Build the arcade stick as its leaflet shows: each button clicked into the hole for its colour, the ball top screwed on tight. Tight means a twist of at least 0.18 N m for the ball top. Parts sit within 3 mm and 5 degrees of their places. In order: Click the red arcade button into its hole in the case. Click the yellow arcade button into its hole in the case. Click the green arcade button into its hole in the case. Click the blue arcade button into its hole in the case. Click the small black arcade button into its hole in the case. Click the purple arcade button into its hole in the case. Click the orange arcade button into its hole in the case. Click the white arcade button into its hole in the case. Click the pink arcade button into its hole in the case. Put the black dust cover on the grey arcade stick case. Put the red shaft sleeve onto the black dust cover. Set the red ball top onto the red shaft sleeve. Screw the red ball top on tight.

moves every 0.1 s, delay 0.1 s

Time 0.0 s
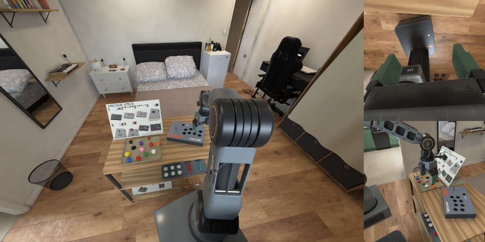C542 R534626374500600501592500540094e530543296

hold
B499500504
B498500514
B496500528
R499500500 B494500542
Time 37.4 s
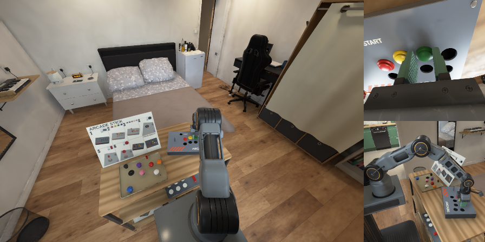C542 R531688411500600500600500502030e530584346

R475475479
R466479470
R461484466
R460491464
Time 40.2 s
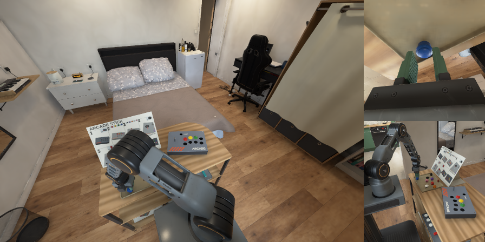C542 R425694319500600500600500502030e469575300

R500500501
hold
hold
hold
R500506499
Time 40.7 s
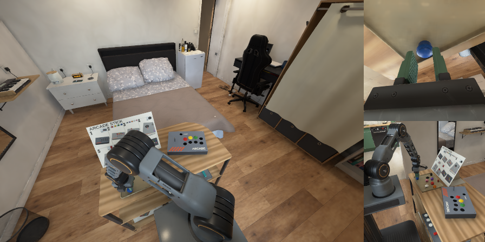C542 R424694319500600500600500502030e469575300

R501512498
R501513498
R500510499
R500506500
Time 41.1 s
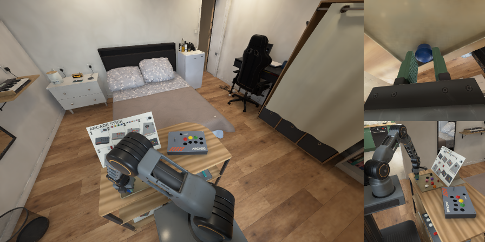C542 R425698318500600500600500502030e468577301

hold
hold
R501501500500500500470
hold
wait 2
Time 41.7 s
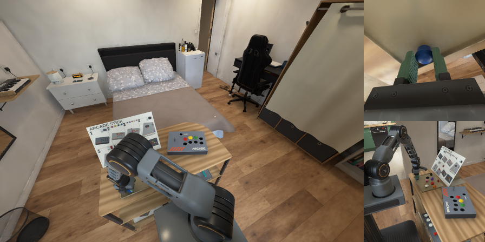C542 R425699318500600500600500502027e467578301

R500502500
hold
R504499503
R511493509
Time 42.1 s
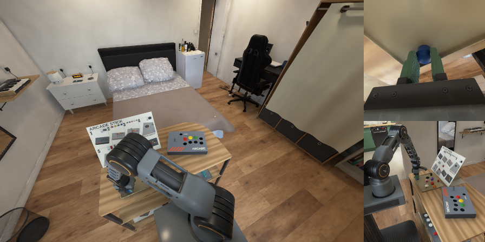C542 R425699319500600500600500502023e467578301

R522487518
R533485526
R540487531
R543488533
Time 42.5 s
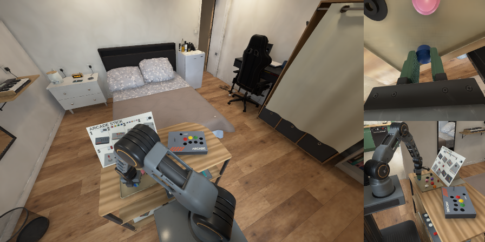C542 R438694328500600500600500502023e475571307

R543489533
R543490534
R544491534
R544492534500500500500
